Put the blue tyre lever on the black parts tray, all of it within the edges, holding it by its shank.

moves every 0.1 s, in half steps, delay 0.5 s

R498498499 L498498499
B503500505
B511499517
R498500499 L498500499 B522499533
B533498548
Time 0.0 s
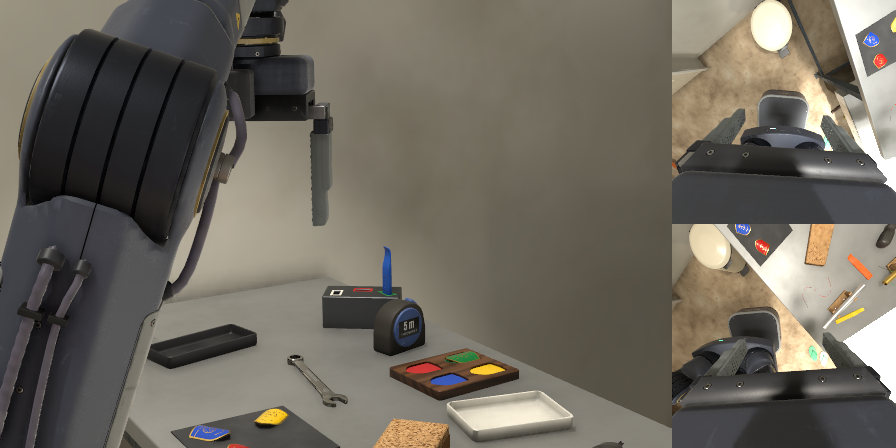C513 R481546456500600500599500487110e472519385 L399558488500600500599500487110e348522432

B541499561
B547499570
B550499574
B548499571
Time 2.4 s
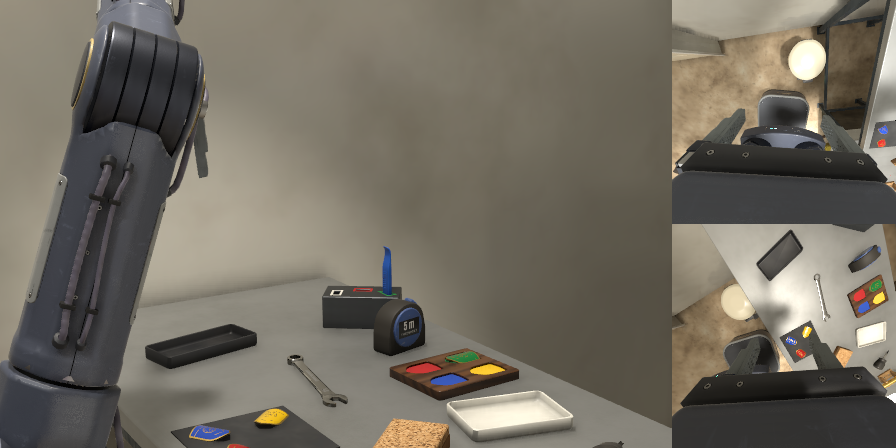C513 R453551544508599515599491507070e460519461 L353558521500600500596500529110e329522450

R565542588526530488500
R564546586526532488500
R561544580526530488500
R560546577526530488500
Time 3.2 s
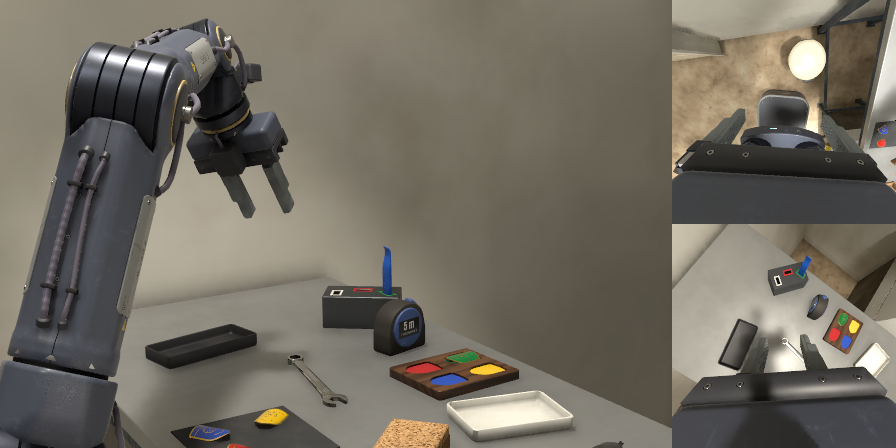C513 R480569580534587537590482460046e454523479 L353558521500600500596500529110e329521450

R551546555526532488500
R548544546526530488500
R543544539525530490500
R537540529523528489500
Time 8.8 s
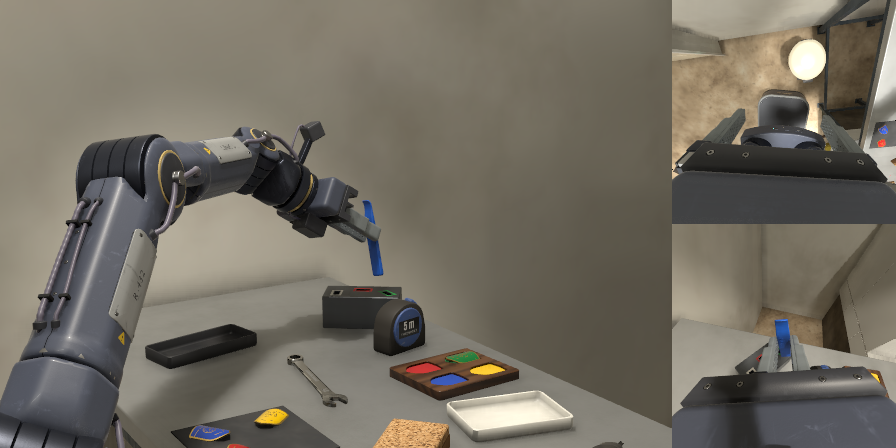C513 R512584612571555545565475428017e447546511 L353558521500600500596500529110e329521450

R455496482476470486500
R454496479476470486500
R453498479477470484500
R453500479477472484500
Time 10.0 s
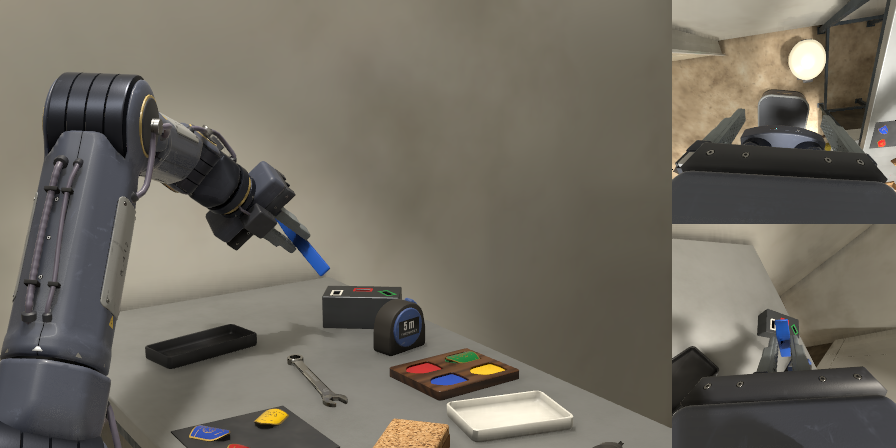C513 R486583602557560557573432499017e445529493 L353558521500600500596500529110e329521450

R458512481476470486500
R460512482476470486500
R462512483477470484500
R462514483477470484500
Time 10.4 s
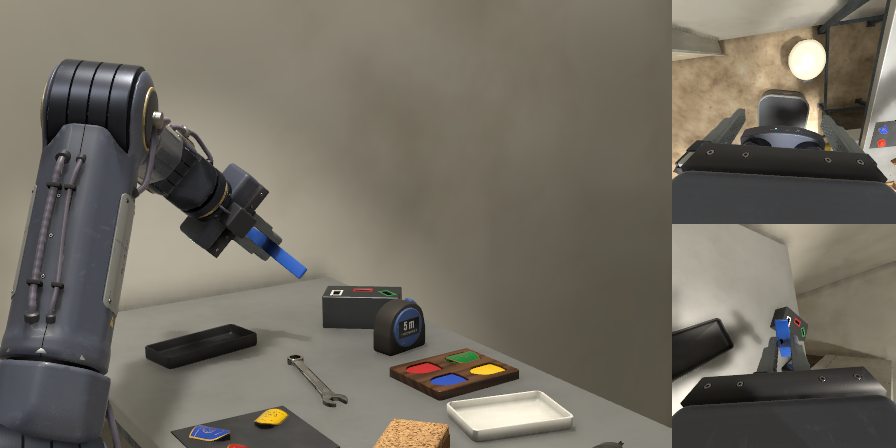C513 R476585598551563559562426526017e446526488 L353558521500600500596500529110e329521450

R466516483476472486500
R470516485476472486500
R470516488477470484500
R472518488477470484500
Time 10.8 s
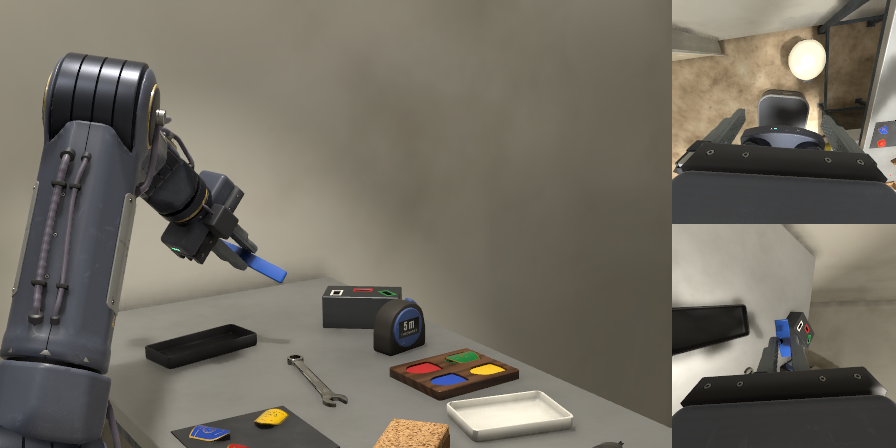C513 R468588595546568558546426550017e447525486 L353558521500600500596500529110e329521450

R475520488477470484500
R479520489476472486500
R480520490476472486500
R481520493477470484500
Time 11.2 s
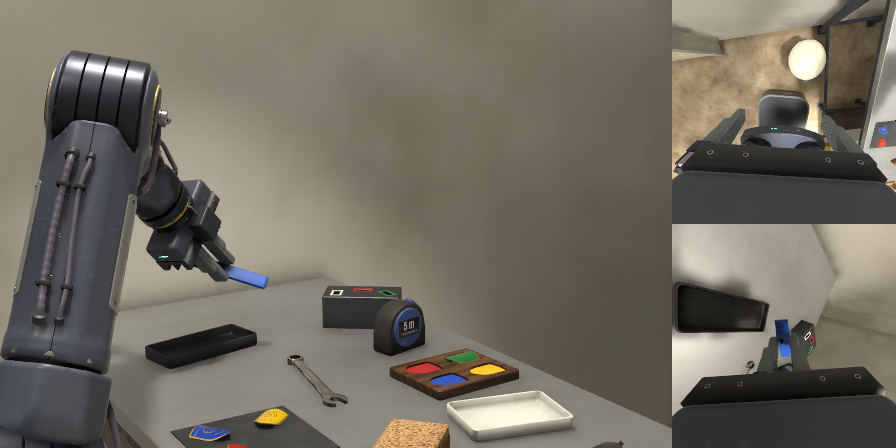C513 R461591592542572555525433569017e447525485 L353558521500600500596500529110e329521450

R484520492477470484500
R488520492477472484500
R490520493477472484500
R491520496477470484500
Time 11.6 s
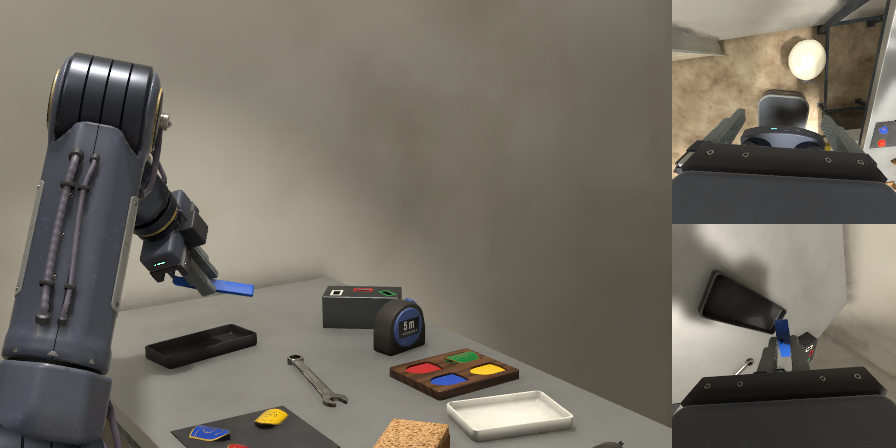C513 R457595590539577551502444583017e447525486 L353558521500600500596500529110e329521450

R491520496478470487500
R494522495476470486500
R495520497477470484500
R496518498477470484500
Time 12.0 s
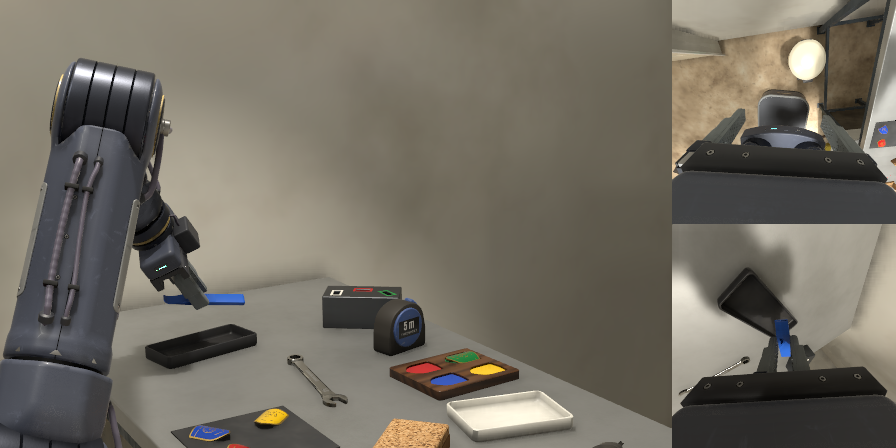C513 R454600589538581545479460589017e447527489 L353558521500600500596500529110e329521450

R499516497479474485500
R499514497481476488500
R498508499487482491500
R499506497490486493500
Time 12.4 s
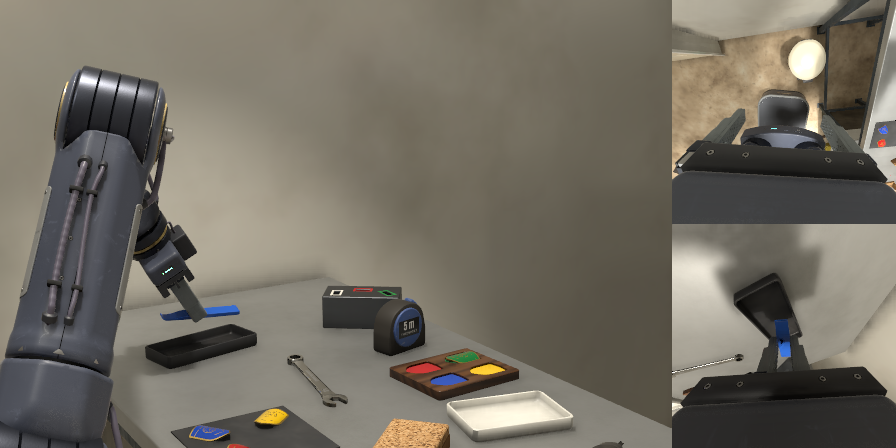C513 R452605588537584540456478587017e447529492 L353558521500600500596500529110e329521450

R501502498494492495500
hold
hold
hold
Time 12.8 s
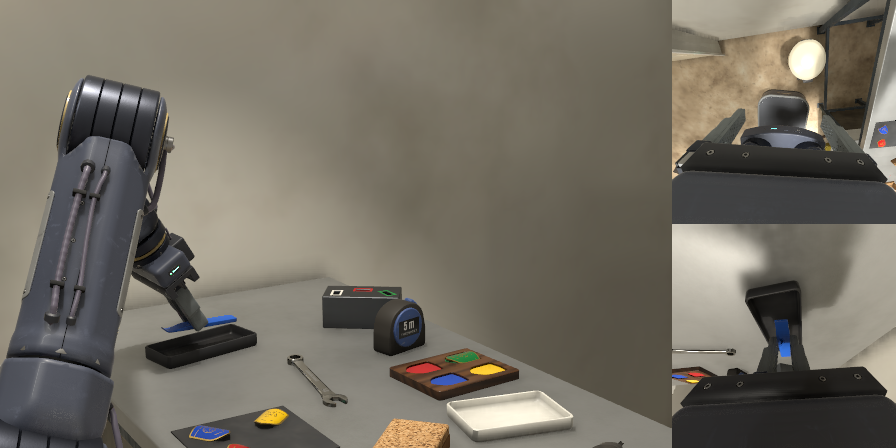C513 R452608588539586535439495579017e447531496 L353558521500600500596500529110e329521450

R501510498
R503522499499500502500
R504530497
R501526498499500502500
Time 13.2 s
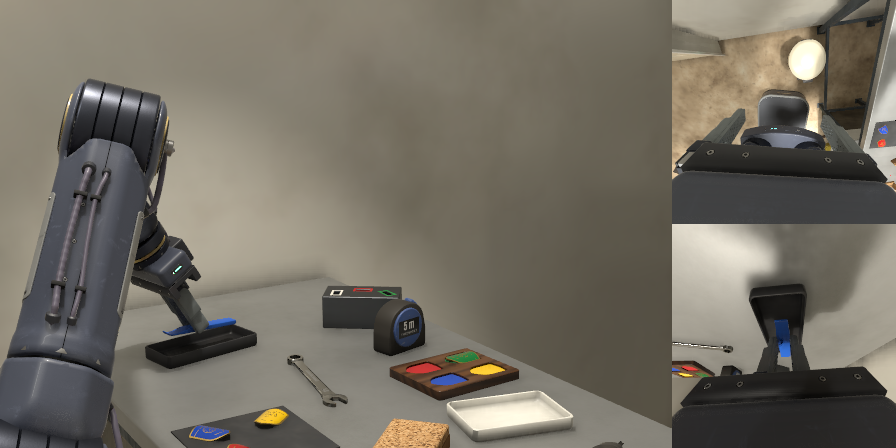C513 R452609588540586533435500576017e447532497 L353558521500600500596500529110e329521450

R499518497
R499510497
R499504497
hold
hold
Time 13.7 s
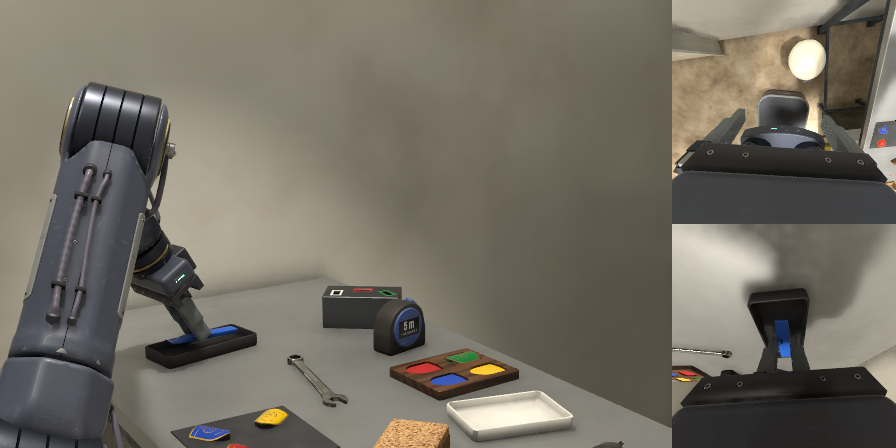C513 R453613588539586533436500576017e447533498 L353558521500600500596500529110e329521450

hold
R498500499499500502511
hold
hold
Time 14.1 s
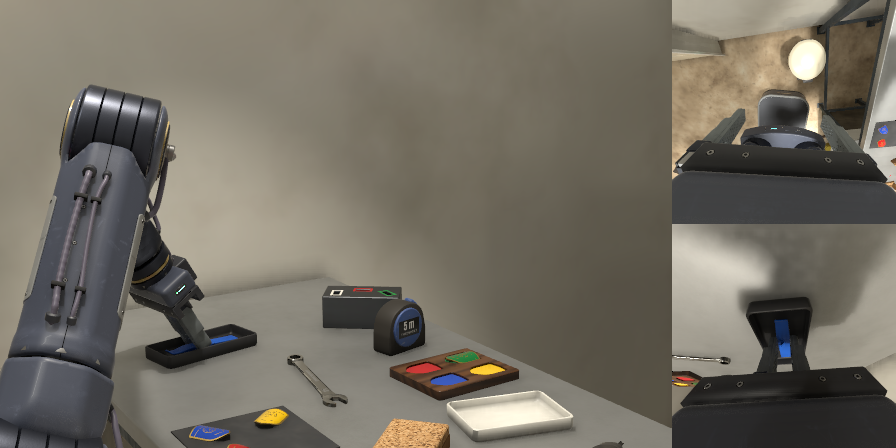C513 R453616588539586533435500576017e447534499 L353558521500600500596500529110e329521450

hold
R501498498
hold
R501496498
R499484497
R498466495
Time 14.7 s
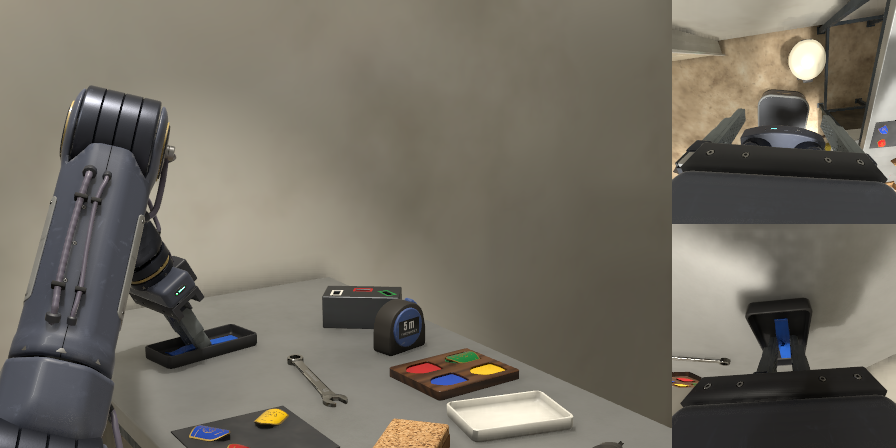C513 R453616588539586532436500577022e446534499 L353558521500600500596500529110e329521450

R495440488
R492424480500500500532
R485414468
R482418460
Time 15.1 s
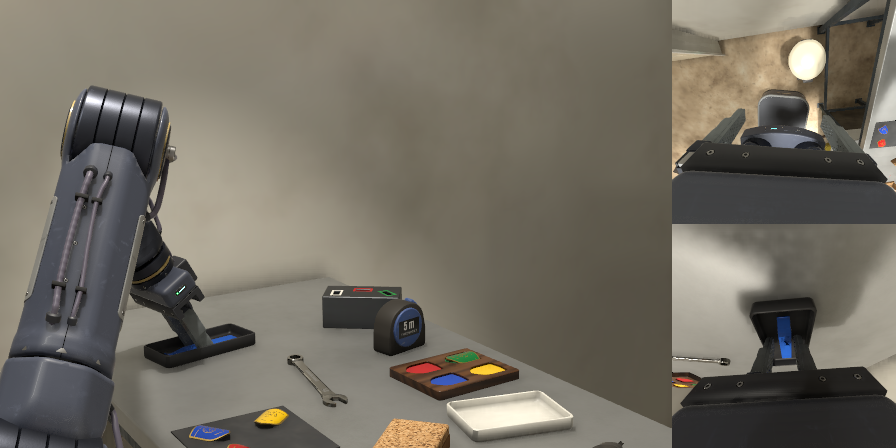C513 R453616588538587532436500576028e447534499 L353558521500600500596500529110e329521450

R481430462
R485450468
R490472479
hold
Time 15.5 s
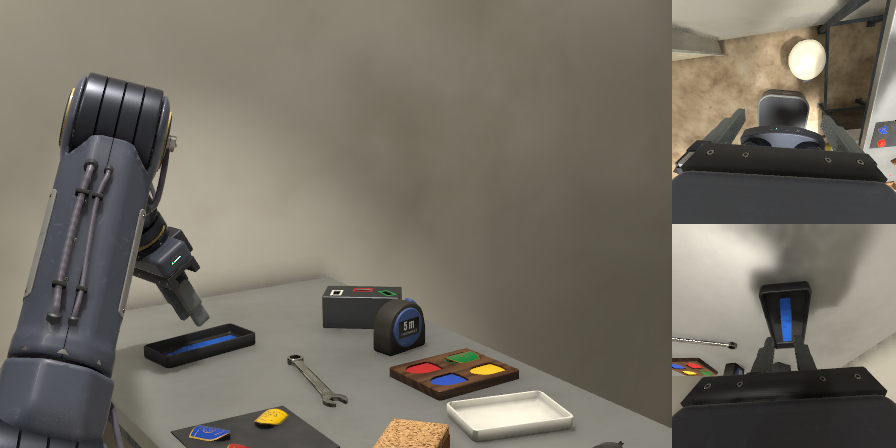C513 R452606587538587533435500576028e448531495 L353558521500600500596500529110e329521450

hold
hold
hold
hold
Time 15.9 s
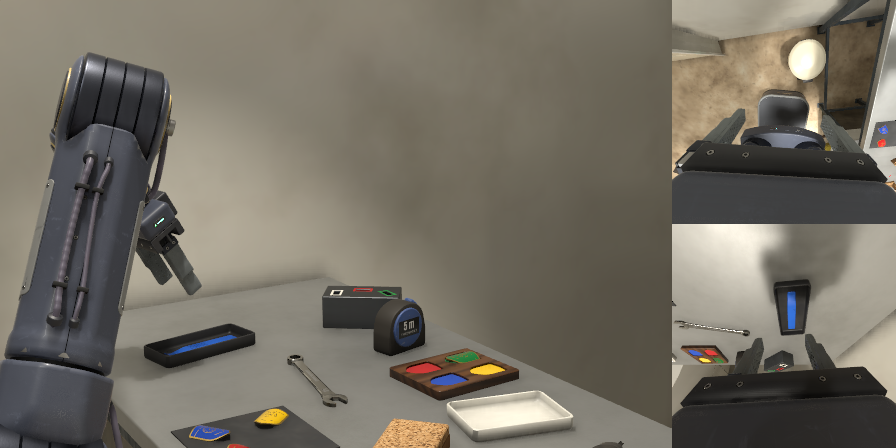C513 R448591579538587532435500576060e449526487 L353558521500600500596500529110e329521450

R501498498
hold
hold
hold
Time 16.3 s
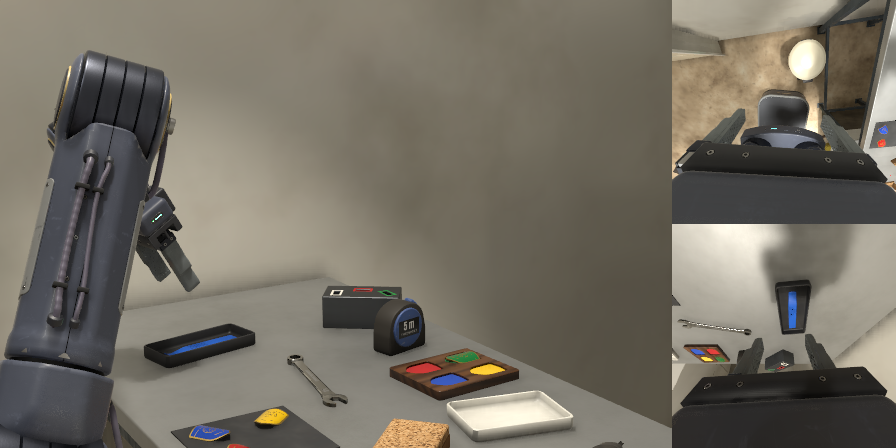C513 R448591578538587532435500576060e449525486 L353558521500600500596500529110e329521450

hold
hold
hold
hold
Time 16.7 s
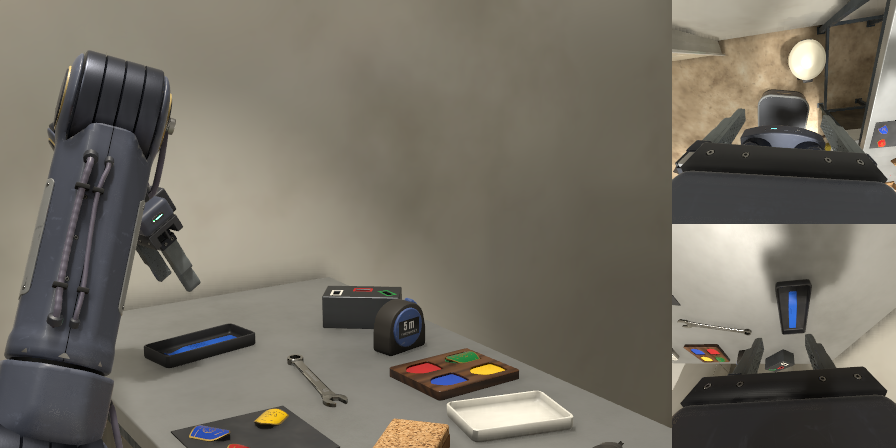C513 R448591578538587532435500576060e449525486 L353558521500600500596500529110e329521450

done
